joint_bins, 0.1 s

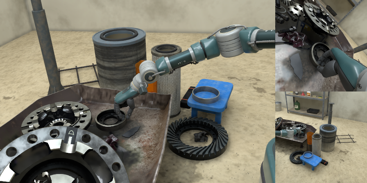R joints 72 41 -92 58 -102 34 -169, 711 -269 189, 1 -1 -100, 98 20 0, 4, tips 16 37 124, 24 56 125, 6 56 125, -10 40 60, -21 40 54. Torso joints 76. Camera 380 626 825, 25 -84 -48, -96 -26 -6

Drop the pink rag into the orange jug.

128 137 127 139 125 128 132 0 128 128 128 128 128 128 128 128 128 128 129 127 128 128 127 128
